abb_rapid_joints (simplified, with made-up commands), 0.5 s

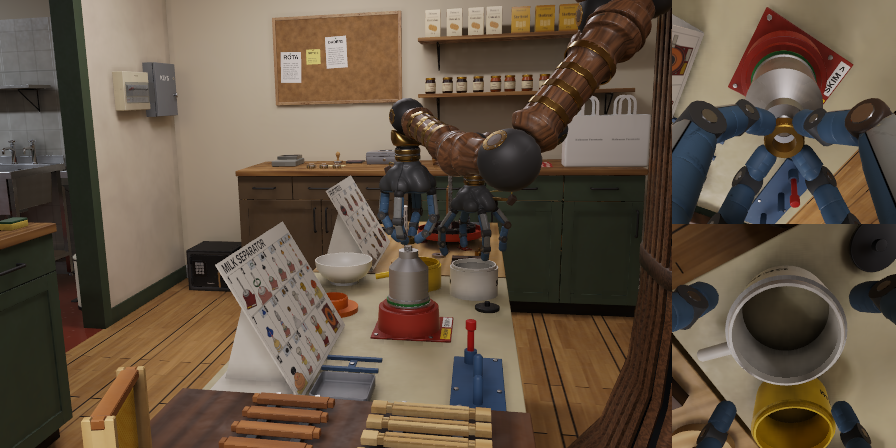R joints 80 50 -127 127 38 -91 39, 401 -209 914, 0 0 -100, 93 35 0, 147, tips 0 -83 179, 83 0 179, 0 84 179, -83 0 179. L joints 47 47 -93 114 49 -104 139, 551 104 1011, 0 0 -100, -24 -97 0, 28, tips 0 24 178, 24 0 177, 0 -24 177, -24 0 177. Torso joints 554. Base. Camera 382 1612 1337, 22 -96 -19, -98 -22 -3
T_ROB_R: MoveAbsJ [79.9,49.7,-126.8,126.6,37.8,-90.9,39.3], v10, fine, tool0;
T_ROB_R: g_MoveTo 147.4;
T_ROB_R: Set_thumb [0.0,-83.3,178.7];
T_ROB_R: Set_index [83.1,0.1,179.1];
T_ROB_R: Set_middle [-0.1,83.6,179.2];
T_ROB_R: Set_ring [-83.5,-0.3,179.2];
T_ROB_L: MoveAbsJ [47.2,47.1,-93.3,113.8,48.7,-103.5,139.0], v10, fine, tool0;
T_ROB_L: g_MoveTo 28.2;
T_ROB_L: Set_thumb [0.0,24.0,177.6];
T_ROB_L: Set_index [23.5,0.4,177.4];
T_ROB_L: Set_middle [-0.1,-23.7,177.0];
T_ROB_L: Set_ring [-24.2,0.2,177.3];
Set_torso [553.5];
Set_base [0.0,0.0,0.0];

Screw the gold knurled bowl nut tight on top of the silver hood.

T_ROB_R: g_MoveTo 147.7;
T_ROB_R: Set_thumb [0.0,-82.8,178.6];
T_ROB_R: Set_index [82.9,0.1,179.1];
T_ROB_R: Set_middle [-0.1,83.1,179.1];
T_ROB_R: Set_ring [-83.1,-0.3,179.2];
T_ROB_L: MoveAbsJ [47.5,46.6,-94.0,113.0,47.9,-102.7,138.3], v20, fine, tool0;
T_ROB_L: g_MoveTo 13.1;
T_ROB_L: Set_thumb [0.0,10.9,170.5];
T_ROB_L: Set_index [3.5,2.0,166.4];
T_ROB_L: Set_middle [0.0,-5.5,166.5];
T_ROB_L: Set_ring [-4.1,0.1,166.7];
Set_base [0.2,0.1,0.0];
